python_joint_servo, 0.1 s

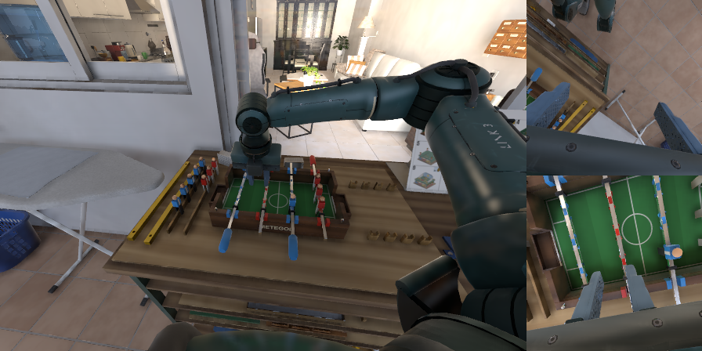R joints 109 38 -108 106 89 -82 -85, 486 -172 153, 22 -12 -97, -48 -88 0, 30. L joints 3 135 40 116 149 -97 46, 266 232 394, 0 0 -100, 0 100 0, 110. Torso joints 402. Base. Head -22 38. Camera 110 -32 483, 73 -30 -61, -37 -93 0
right.servo_j([1.911, 0.664, -1.877, 1.842, 1.549, -1.435, -1.485])
right.gripper.move(0.030)
left.servo_j([0.047, 2.362, 0.696, 2.023, 2.601, -1.698, 0.809])
left.gripper.move(0.110)
torso.move(0.402)
base.move(0.000, 0.000, 0.000)
head.move(-0.384, 0.661)

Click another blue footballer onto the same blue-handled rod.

right.servo_j([1.878, 0.494, -1.876, 1.700, 1.564, -1.409, -1.456])
left.servo_j([0.046, 2.362, 0.696, 2.023, 2.602, -1.698, 0.809])
head.move(-0.382, 0.661)
